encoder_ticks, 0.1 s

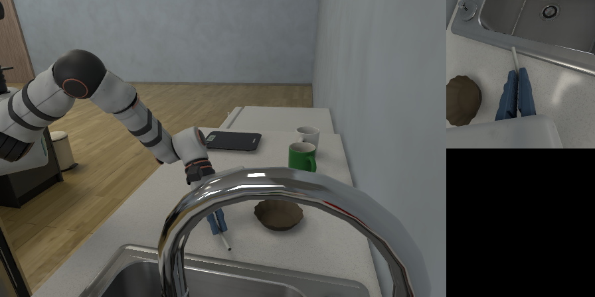R joints -43 142 108 83 -64 -28, 422 -468 38, -7 -68 -73, -98 17 -7, 7. Torso joints 737. Camera 186 -935 455, 45 80 -40, 86 -50 -4
1554,3665,3274,2993,1319,1727,7,737

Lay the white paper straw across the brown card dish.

1596,3642,3282,2950,1319,1650,7,737
